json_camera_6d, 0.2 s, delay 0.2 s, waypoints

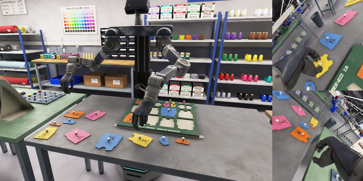R -483 6 1190, 0 95 33, -26 32 -91, 22, tips 15 28 124, 23 65 125, 6 66 125, -10 40 66, -22 39 60. L 19 179 831, 1 94 34, 65 -26 71, 22, tips 15 -28 125, 23 -65 125, 6 -66 126, -10 -40 65, -22 -39 60. Base. Camera 513, -1 -94 -33
{"right": {"position": [-0.483, 0.006, 1.190], "rotation": [0.966, 0.080, -0.245, -0.258, 0.316, -0.913], "gripper": 0.022, "thumb": [0.015, 0.028, 0.124], "index": [0.023, 0.065, 0.125], "middle": [0.006, 0.066, 0.125], "ring": [-0.010, 0.040, 0.066], "little": [-0.022, 0.039, 0.060]}, "left": {"position": [0.019, 0.179, 0.831], "rotation": [-0.761, -0.215, 0.612, 0.648, -0.264, 0.714], "gripper": 0.022, "thumb": [0.015, -0.028, 0.125], "index": [0.023, -0.065, 0.125], "middle": [0.006, -0.066, 0.126], "ring": [-0.010, -0.040, 0.065], "little": [-0.022, -0.039, 0.060]}, "base": [0.000, 0.000, 0.000]}

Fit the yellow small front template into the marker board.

{"right": {"position": [-0.483, 0.007, 1.190], "rotation": [0.968, 0.073, -0.241, -0.251, 0.321, -0.913], "gripper": 0.023, "thumb": [0.015, 0.029, 0.124], "index": [0.023, 0.065, 0.125], "middle": [0.006, 0.066, 0.125], "ring": [-0.010, 0.041, 0.066], "little": [-0.021, 0.039, 0.060]}, "left": {"position": [0.019, 0.209, 0.818], "rotation": [-0.818, -0.176, 0.548, 0.576, -0.278, 0.769], "gripper": 0.022, "thumb": [0.016, -0.029, 0.124], "index": [0.023, -0.064, 0.125], "middle": [0.006, -0.066, 0.125], "ring": [-0.010, -0.040, 0.065], "little": [-0.021, -0.039, 0.059]}, "base": [0.000, 0.000, 0.000]}
